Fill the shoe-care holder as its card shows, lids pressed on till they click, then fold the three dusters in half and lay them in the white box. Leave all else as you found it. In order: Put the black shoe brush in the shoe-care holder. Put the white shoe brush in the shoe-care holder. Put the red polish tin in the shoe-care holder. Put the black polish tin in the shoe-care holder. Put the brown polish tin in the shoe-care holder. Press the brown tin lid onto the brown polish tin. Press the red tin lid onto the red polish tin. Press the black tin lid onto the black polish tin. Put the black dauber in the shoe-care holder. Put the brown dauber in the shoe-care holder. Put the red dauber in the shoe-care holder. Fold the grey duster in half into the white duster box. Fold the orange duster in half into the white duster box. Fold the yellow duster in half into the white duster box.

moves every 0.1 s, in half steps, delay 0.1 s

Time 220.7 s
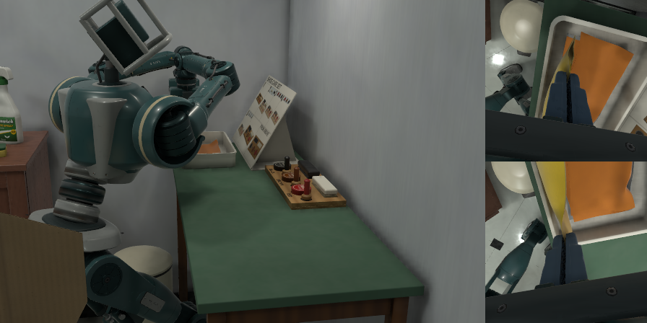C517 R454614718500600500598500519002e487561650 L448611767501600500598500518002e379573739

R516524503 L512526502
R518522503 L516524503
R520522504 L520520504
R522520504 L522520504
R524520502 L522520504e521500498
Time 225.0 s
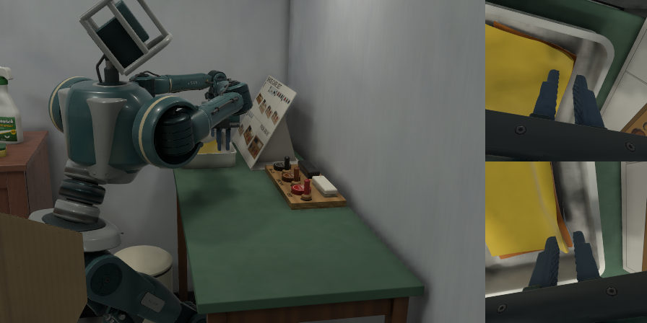C517 R484635723500600500598500518018e496575649 L478632772500600500598500518018e415581730

R493462497 L492462499
R487462495 L489462496
R485464495 L485464493
R487472495 L485472495
R491480496 L491482496
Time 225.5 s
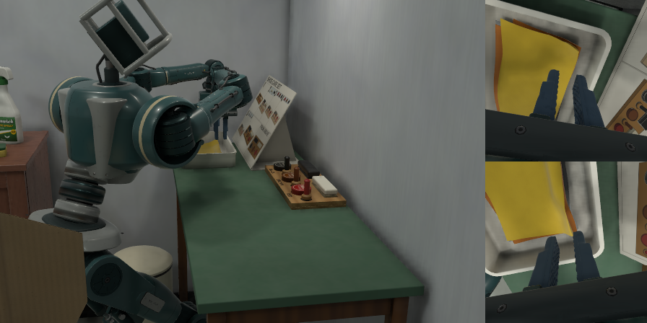C517 R481625722500600500598500518018e496569648 L475623771500600500598500518018e412576731

R494490497 L496490497
hold
hold
L500502500
R500500498500500500540 L498500498500500500540
R493488482500500500540 L490488486500500500540
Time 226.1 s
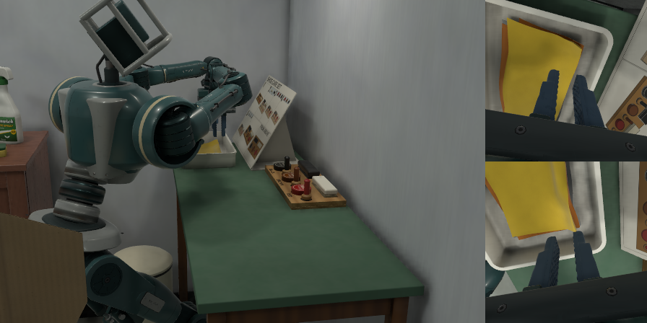C517 R480623722500600500598500518018e496568648 L474621771500600500598500518018e410575732

R486474465500500500540 L481472472500500500540
R477458447500500500540e535458464 L468454453498502500540
R474450434500500502540 L460448442498502500540
R472452423498500502540 L456452433500500500540
R475462416498502500540 L454462428500500500540
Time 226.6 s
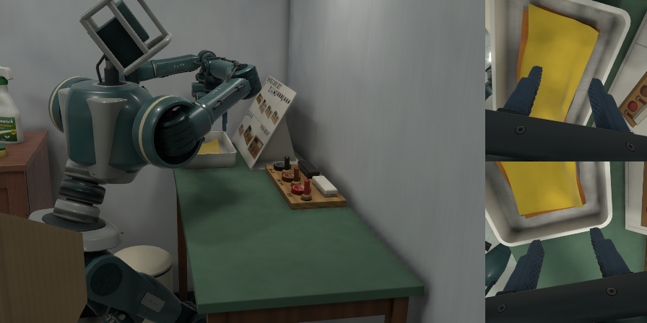C517 R476615712500600501598500518060e503560641 L468612762501600500599500517060e398571736

R476474410500502500540 L451474424498500502540
R477482406500500502532e539470442 L448484419498500502532
R479488407 L448488417
R479490405 L446490419
R479490405 L448490419e453492499
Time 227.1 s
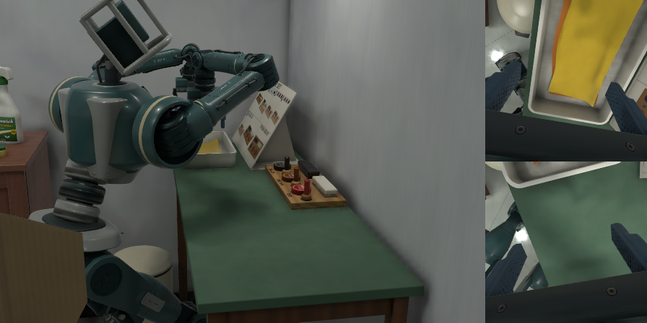C517 R470608688500600501598500518105e514552626 L455606742500600501599499517105e382569738

R479490407 L450490419
R483492426 L459492435
R489496449 L472494456
R495498475 L486498477
hold
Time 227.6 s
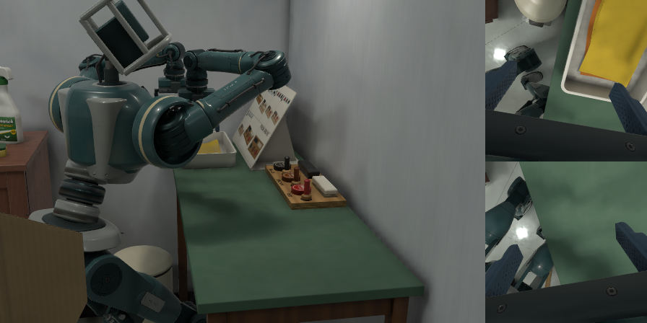C517 R466606667500600501598500518110e520549614 L443603724500600501598500517110e372568738

R498500500498500500500 L500500500498500500500
hold
R500500500
hold
hold
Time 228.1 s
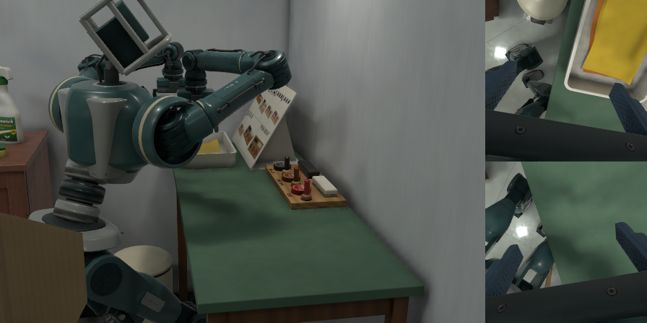C517 R466605666500600500598500518110e520549614 L443603723500600500598500517110e371568738

hold
hold
hold
hold
hold
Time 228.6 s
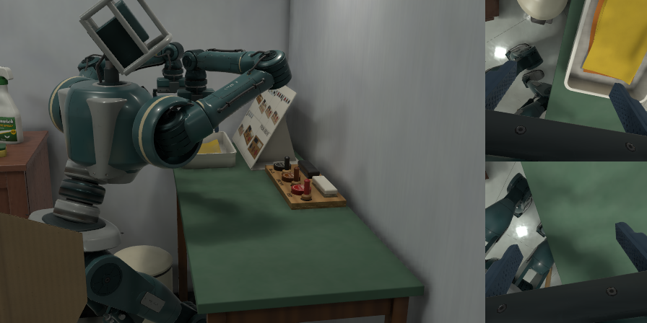C517 R466605666500600500598500518110e520549614 L443603723500600500598500517110e371568738

hold
hold
hold
hold
hold
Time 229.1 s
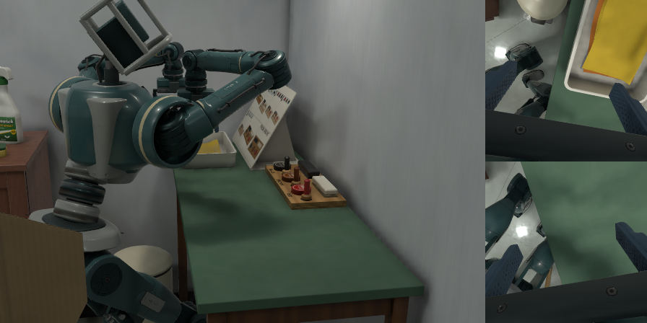C517 R466605666500600500598500518110e520549614 L443603723500600500598500517110e371568738

done
